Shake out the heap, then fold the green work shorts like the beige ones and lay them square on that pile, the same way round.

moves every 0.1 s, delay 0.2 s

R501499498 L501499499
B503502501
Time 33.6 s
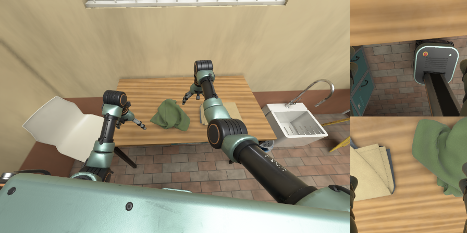C556 R531647375500600500401500511126t500425646i512574647m488574647e541594296 L437658340500600500599500489126t500575645i512426647m488426647e427627266

B512507505
B524514511
B536521516
B544526519
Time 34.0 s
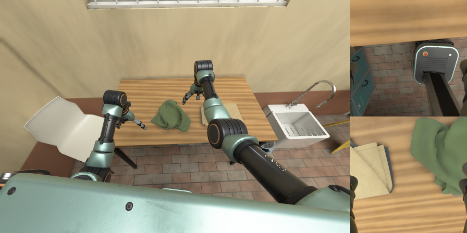C556 R531646376500600500401500511126t500425646i512574647m488574647e541594297 L437658341500600501599500489126t500575645i512426647m488426647e426627267

B551530522
B553531523
B553531523
B551530523
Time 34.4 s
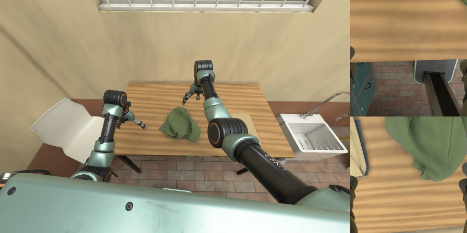C556 R531647375500600500401500511126t500425646i512574647m488574647e543593292 L438659340500600500599500489126t500575645i512426647m488426647e429627263

B545527520
B537522517
L501498497 B527516512
B515509507
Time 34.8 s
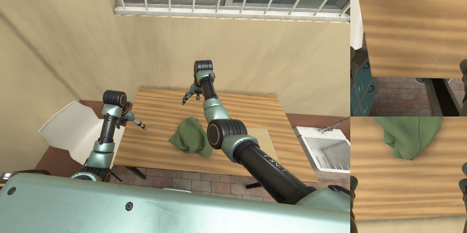C556 R531647374500600500401500511126t500425646i512574647m488574647e543594292 L438658339500600500599500489126t500575645i512426647m488426647e428627263

hold
hold
hold
hold
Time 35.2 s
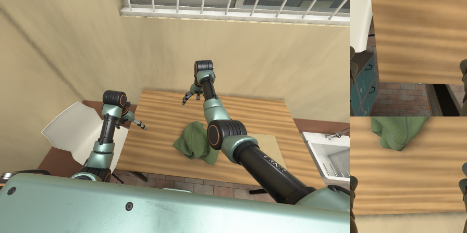C556 R532647374500600500401500511126t500425646i512574647m488574647e542594293 L438659339500600500599500489126t500575645i512426647m488426647e428627263

hold
hold
hold
hold
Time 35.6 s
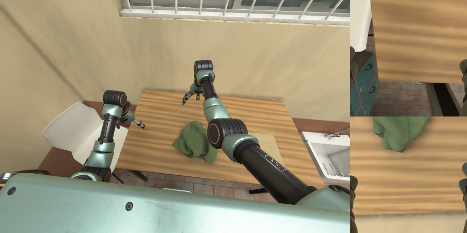C556 R531647375500600500401500511126t500425646i512574647m488574647e541593297 L437658340500600500599500489126t500575645i512426647m488426647e426627266

hold
hold
R505500497500497500500
R509502496500493501500
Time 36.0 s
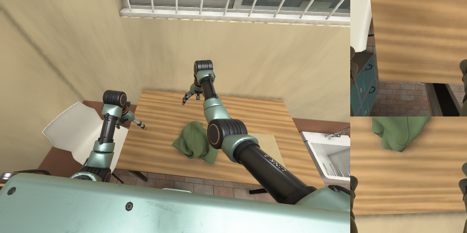C556 R531647375500600500401500511126t500425646i512574647m488574647e541594296 L437658340500600500599500489126t500575645i512426647m488426647e426627266

R513504493501489501500
R517505491501485501500
R519505489501484501500
R519505489501484502500
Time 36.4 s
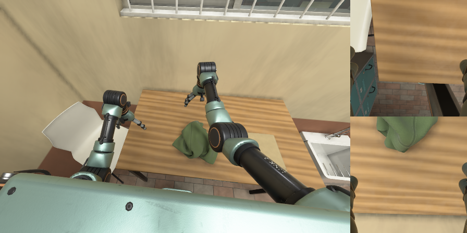C556 R535648373499600501400499499126t500425646i512574647m488574647e542597294 L438658340500600500599500489126t500575645i512426647m488426647e427627265

R518506490501484502500
R518506491501484501500
R518506490501484501500
R519506490501484501500
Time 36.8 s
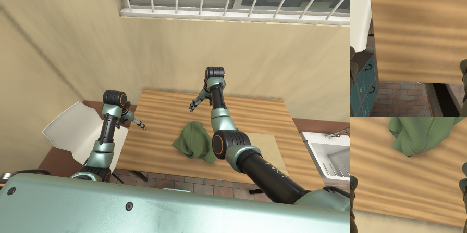C556 R542651370496600502403497475126t500425646i512574647m488574647e546603290 L437658340500600500599500489126t500575645i512426647m488426647e426627266

R518505490501484501500
R519505490500484501500
R518505491500485502500
R518506491501485501500
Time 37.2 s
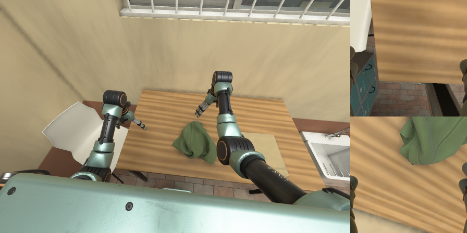C556 R550654366495600502412496452126t500425646i512574647m488574647e551608286 L437658340500600500599500489126t500575645i512426647m488426647e426627266

R518506490501484501500
R517505490501485501500
R515504492501488501500
R510502494501491501500
